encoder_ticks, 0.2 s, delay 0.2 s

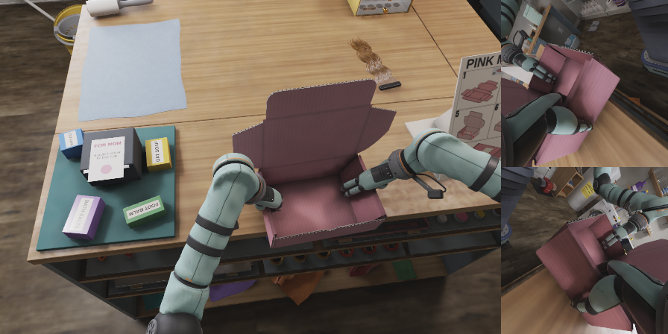R joints 76 50 -64 81 121 -66 -42, 581 -114 884, 22 -2 -98, -6 100 -3, 35, tips 13 27 105, 18 76 106, 3 73 105. L joints 54 26 -17 88 96 -118 -17, 564 134 882, 23 21 -95, 0 98 22, 4, tips 13 -43 104, 18 -60 104, 3 -59 104. Torso joints 211. Base. Camera 223 208 1606, 53 -8 -84, -13 -99 1
2911,2622,1319,2970,3427,1297,1568,35,13,27,105,18,76,106,3,73,105,2662,2345,1854,3047,3135,700,1852,4,13,-43,104,18,-60,104,3,-59,104,211,0,0,2048

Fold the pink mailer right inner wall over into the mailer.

2912,2622,1319,2968,3428,1296,1567,12,15,47,96,17,63,105,3,64,104,2661,2343,1853,3041,3130,701,1847,0,13,-66,92,18,-47,101,4,-53,103,211,0,0,2048
